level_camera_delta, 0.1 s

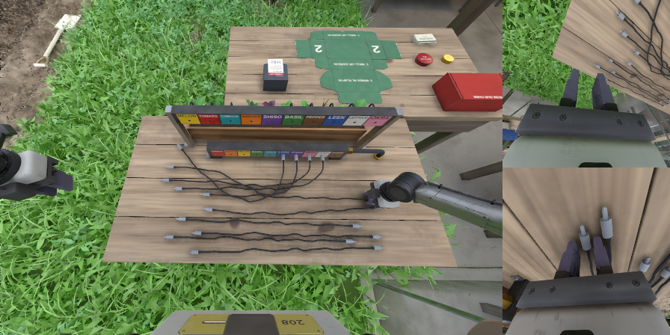R 479 715 145, 0 100 0, -2 0 -100, 25. L -450 405 114, 0 100 0, 94 0 34, 25. Base. Head 0 69. Camera 739, 0 93 36, 100 0 0

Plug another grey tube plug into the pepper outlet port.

R500510499501500500500 L500500500 B500500500 E500500
